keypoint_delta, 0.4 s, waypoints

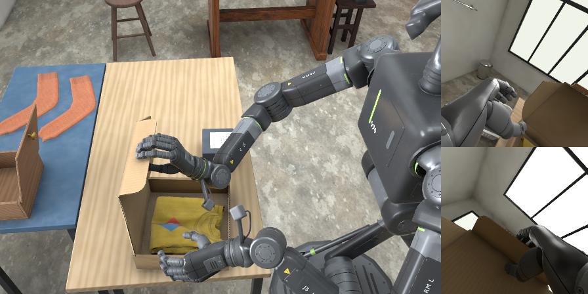R -198 771 686, -99 -10 -10, 11 -99 -11, 35, tips 15 23 124, 24 73 124, 5 72 124, -12 68 122, -28 69 109. L -104 842 485, -64 46 61, 69 0 73, 56, tips 15 -11 124, 21 -83 125, 4 -82 125, -13 -83 122, -28 -85 109. Base. Camera 1088, 0 73 69, 100 0 0

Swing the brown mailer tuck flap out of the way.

R500500500499508501501491499t500495500i497504501m499504501r500508500l501510500 L500500500503500503497500497t500500500i500500499m500501500l500500500 B500500500
